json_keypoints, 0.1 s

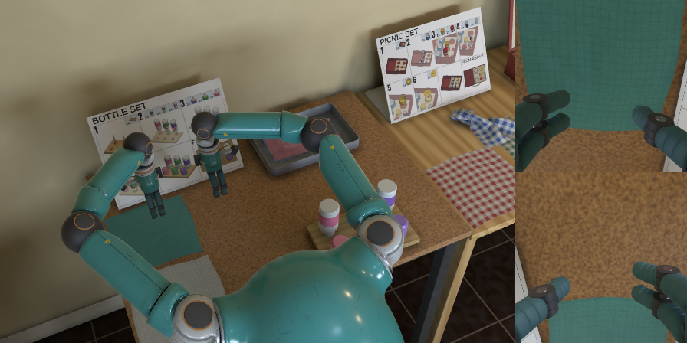R 572 -1 118, 0 -1 -100, -100 7 0, 54, tips 0 -36 145, 12 35 147, -12 35 147. L 584 183 118, 0 0 -100, 100 -7 0, 54, tips 0 36 145, 12 -35 147, -12 -35 147. Base. Camera -559 324 1405, 63 -26 -73, -43 -90 -6
{"right": {"points": [572.7, 0.2, 238.0, 609.0, -3.3, 117.9, 535.5, 1.6, 118.1], "thumb": [0.0, -36.0, 145.4], "index": [11.5, 34.9, 146.6], "middle": [-11.5, 34.6, 146.9]}, "left": {"points": [584.5, 183.5, 237.7, 621.1, 180.6, 117.7, 547.5, 186.1, 117.8], "thumb": [0.0, 35.9, 145.1], "index": [11.5, -34.7, 146.7], "middle": [-11.5, -35.2, 146.6]}, "base": [0.0, 0.0, 0.000]}

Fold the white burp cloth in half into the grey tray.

{"right": {"points": [572.8, 0.0, 238.0, 609.3, -3.5, 117.9, 535.4, 1.4, 118.1], "thumb": [0.0, -36.3, 145.5], "index": [11.5, 35.3, 146.7], "middle": [-11.5, 34.9, 146.9]}, "left": {"points": [584.5, 183.2, 237.7, 621.1, 180.3, 117.7, 547.6, 185.9, 117.8], "thumb": [0.0, 36.0, 145.0], "index": [11.5, -34.5, 146.6], "middle": [-11.5, -35.3, 146.5]}, "base": [0.0, 29.6, 0.000]}
